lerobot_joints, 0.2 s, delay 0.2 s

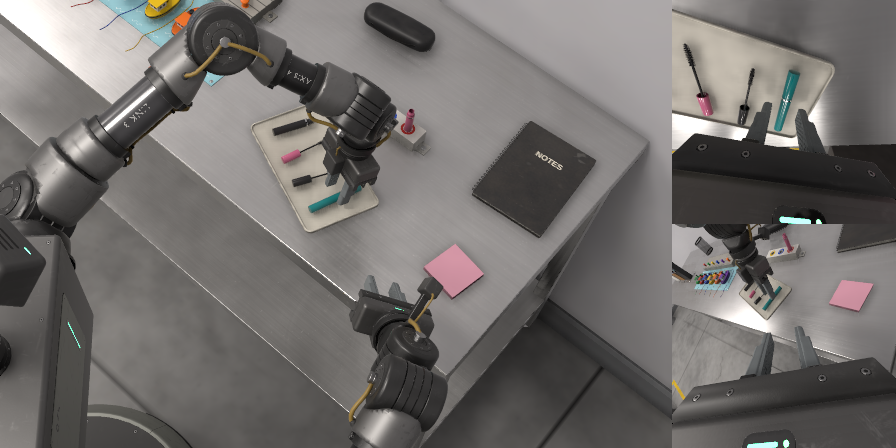R joints 87 1 -58 66 -70 9 85, 587 151 1029, -2 81 -59, 93 -20 -30, 30. L joints -57 146 30 81 -59 43 -24, 545 417 889, -19 -9 -98, 43 -90 0, 34. Torso joints 619. Camera 408 -462 2326, 8 49 -87, 100 -7 5
{"right_j1.pos": 86.9, "right_j2.pos": 1.3, "right_j3.pos": -57.6, "right_j4.pos": 66.2, "right_j5.pos": -69.9, "right_j6.pos": 8.7, "right_j7.pos": 85.5, "right_grip.pos": 28, "left_j1.pos": -57.0, "left_j2.pos": 146.4, "left_j3.pos": 29.6, "left_j4.pos": 81.3, "left_j5.pos": -59.0, "left_j6.pos": 43.5, "left_j7.pos": -24.3, "left_grip.pos": 31, "t1.pos": 619.5}

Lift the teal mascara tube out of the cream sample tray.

{"right_j1.pos": 86.9, "right_j2.pos": 1.4, "right_j3.pos": -57.6, "right_j4.pos": 66.3, "right_j5.pos": -70.0, "right_j6.pos": 8.8, "right_j7.pos": 85.6, "right_grip.pos": 28, "left_j1.pos": -57.1, "left_j2.pos": 146.4, "left_j3.pos": 29.7, "left_j4.pos": 81.5, "left_j5.pos": -58.9, "left_j6.pos": 43.3, "left_j7.pos": -24.0, "left_grip.pos": 22, "t1.pos": 619.4}
